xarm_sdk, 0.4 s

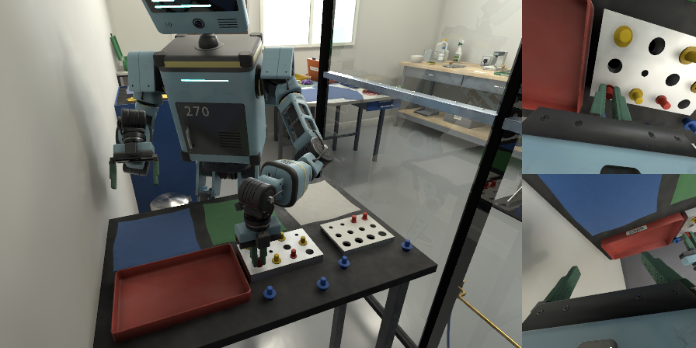R 430 -141 198, 63 22 -75, -34 94 -1, 110. L 544 255 49, 0 0 -100, -51 86 0, 12. Base. Camera 1165 374 629, -88 -15 -45, -17 99 -2
right.set_servo_cartesian([430.4, -141.4, 197.9, -179.5, 41.8, -160.1])
right.set_gripper_position(850)
left.set_servo_cartesian([543.8, 254.7, 48.7, 179.9, -0.2, -149.6])
left.set_gripper_position(96)
base.move(0.0, 0.0, 0.0)

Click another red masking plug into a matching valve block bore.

right.set_servo_cartesian([432.4, -140.9, 197.9, -179.4, 41.7, -160.1])
left.set_servo_cartesian([544.1, 255.0, 30.0, 179.8, -0.3, -149.6])
left.set_gripper_position(64)
